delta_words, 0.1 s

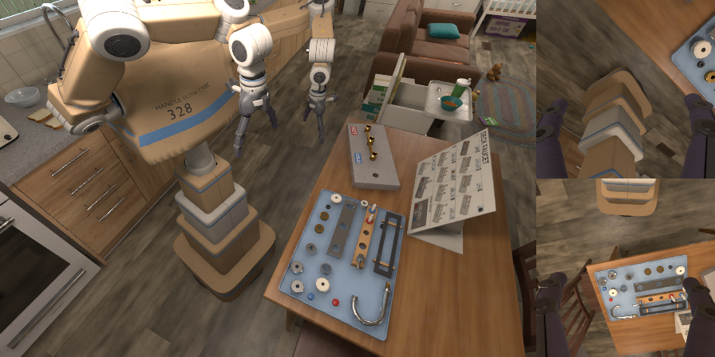R -39 450 534, 0 100 0, 64 0 76, 126, tips 0 -74 146, 0 74 147. L 165 660 828, 0 100 0, 34 0 -94, 126, tips 0 75 146, 0 -74 147. Base. Camera 1663, -2 76 65, 100 2 0

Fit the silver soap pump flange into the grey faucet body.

R right 2 down 1 near 1 tipaway 0 L right 2 down 1 near 1 tipaway 0 B526514458
